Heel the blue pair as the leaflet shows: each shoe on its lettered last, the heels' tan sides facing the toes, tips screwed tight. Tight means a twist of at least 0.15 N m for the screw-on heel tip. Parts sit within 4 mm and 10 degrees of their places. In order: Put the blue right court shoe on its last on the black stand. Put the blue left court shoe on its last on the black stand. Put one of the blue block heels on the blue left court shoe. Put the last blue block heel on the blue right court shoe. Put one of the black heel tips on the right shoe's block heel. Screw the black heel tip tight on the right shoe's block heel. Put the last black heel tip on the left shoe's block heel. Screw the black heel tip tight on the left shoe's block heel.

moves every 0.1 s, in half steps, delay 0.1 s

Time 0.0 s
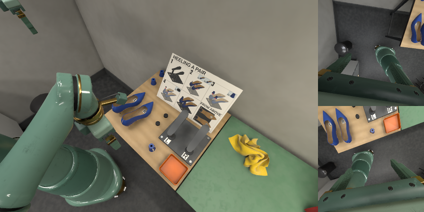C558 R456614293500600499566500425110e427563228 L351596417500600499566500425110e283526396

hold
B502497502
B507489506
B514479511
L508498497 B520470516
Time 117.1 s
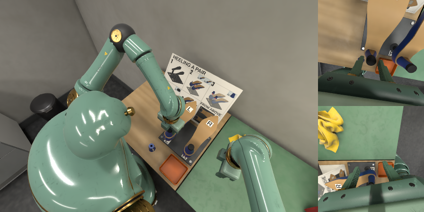C558 R558651274500600500450500414066e545594203 L511665318500600500574500432041e469577366

L502498502
L502498502500500500460
hold
L500500500
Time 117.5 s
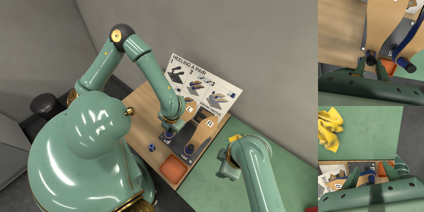C558 R558651274500600500450500414066e545594203 L511665318500600500574500432027e469577367

hold
L500500500500508500500
L500500500500546500500
L500500500500588500500
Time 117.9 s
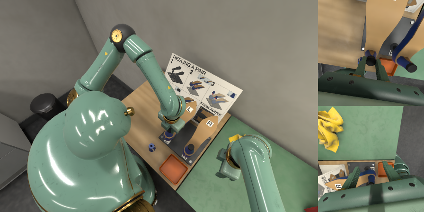C558 R558651274500600501450501414066e545594203 L511665318500600500569500428027e469577367

L500500500500608500500
L500500500500612498500
L500500500500612498500
L500500500500612500500
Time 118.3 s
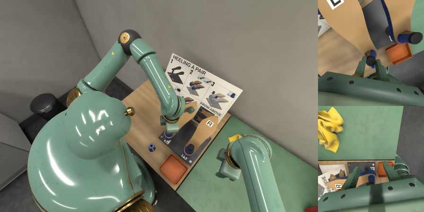C558 R558651274500600501450501414066e545594203 L511665318500600500498500400027e472587375

L500500500500612500500
L500500500500614498500
L500500498502614498500
L500500500502612498500
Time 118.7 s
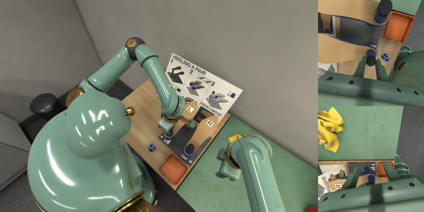C558 R558651274500600501450501414066e545594203 L511665318500600499424499435027e475598381

L502500500502612498500
L500500500500612498500
L500502500500614498500
L500502500502612500500e514558503
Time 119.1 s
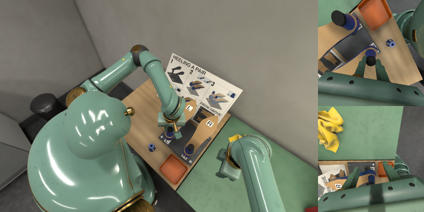C558 R558651274500600501450501414066e545594203 L511665318500600499401500511027e478609383

L500502500502612500500
L500502498500612498500
L500502498500612498500
L500502498500614500500
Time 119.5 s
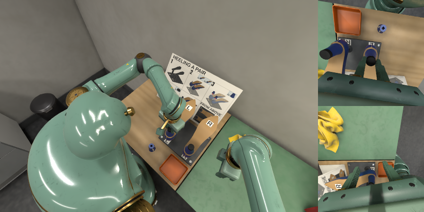C558 R558651274500600501450500414066e545594203 L512665318500600500441500581027e481619383

L500502498500614500500e508558491
L500502500500612500500
L498502500500612500500e503524495
L500502500502614500500e500504500
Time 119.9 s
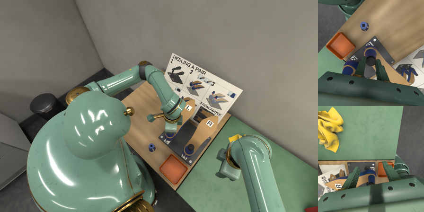C558 R558651274500600501450501414066e545593203 L512665318500600500510500599027e482630381

L500502498502614500500e500500500
L498502498500604502514e500504500
L498502500500566502500
L498502500500524502500
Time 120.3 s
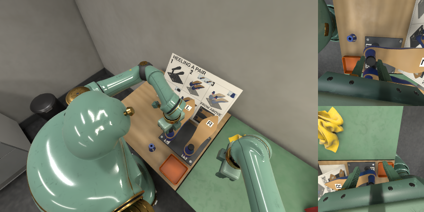C558 R558651274500600500450500414066e545593203 L512665318500600500583500556041e482631381

L498500500500504500500
L498498498500492500500
L498498500500454500500
L498500500500412500500
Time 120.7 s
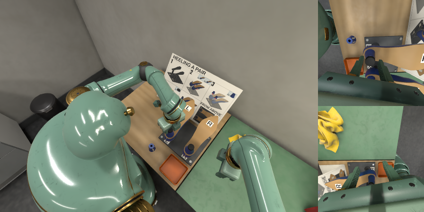C558 R558651274500600500450500414066e545593203 L512666318500600500582500557041e482631381

L498500500498390500500
L498498500498388500500
L500498500498388500500
L500498500498388500500
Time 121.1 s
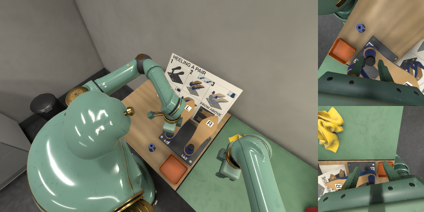C558 R558651274500600500450500414066e545593203 L512666318500600500518500598041e481621383

L498498500500388500500e490450500
L498498500500388500500
L498498498498386500500
L498498498498388500500
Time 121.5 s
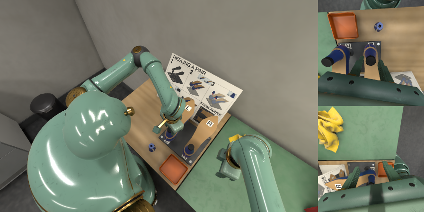C558 R558651274500600500450500414066e545593203 L512666318500600500439500579041e479610383

L498498500498388500500
L498498500498388500500
L498498500500388502500
L498498500500388502500
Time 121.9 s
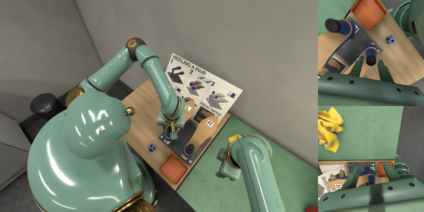C558 R558651274500600500450500414066e545593203 L512666318501600500400501508041e476599380

L500498500498388500500
L500500500498388500500
L498500500500390500500
L498498498500388500500
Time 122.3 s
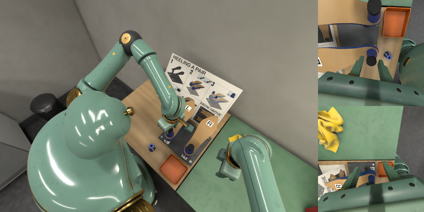C558 R558651274500600500450500414066e545593203 L512666318500600500427500432041e473588375

L498498498498386500500
L498498500498388500500e487468475
L498498502500388500500e494482482
L500500502500390500500e498492491
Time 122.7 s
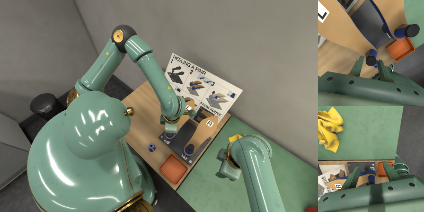C558 R558651274500600500450500414066e545593203 L512666318501600500501500400041e470579368

L500500500498388500500e498498498
L498498500498394500500e500502502
L498498500500432500500
L498498500500476500500
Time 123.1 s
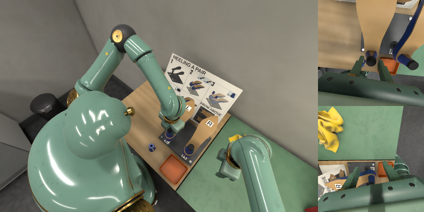C558 R558651274500600500450500414066e545594203 L512666318500600500571500429041e469577367

hold
L500500500
hold
hold
